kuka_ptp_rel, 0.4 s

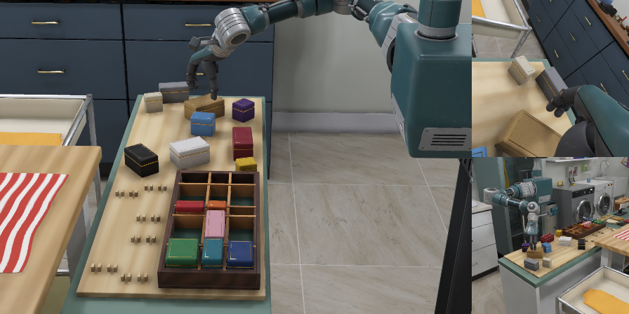R joints 106 78 -116 104 53 -73 85, 521 -453 891, 0 0 -100, 64 -77 0, 72, tips 15 4 125, 24 90 125, 6 91 126, -10 40 66, -22 39 59. Torso joints 630. Base. Camera 411 1326 1647, 1 -88 -47, -100 -2 1

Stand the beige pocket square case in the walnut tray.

PTP_REL {A1 -2.95, A2 -0.50, A3 -0.72, A4 -0.66, A5 -1.88, A6 2.66, A7 2.26}
GRIP(60.1)
SET_thumb({thumb_x 0.0, thumb_y 5.7, thumb_z 0.0})
SET_index({index_x 0.0, index_y -7.7, index_z 0.0})
SET_middle({middle_x 0.0, middle_y -7.6, middle_z 0.0})
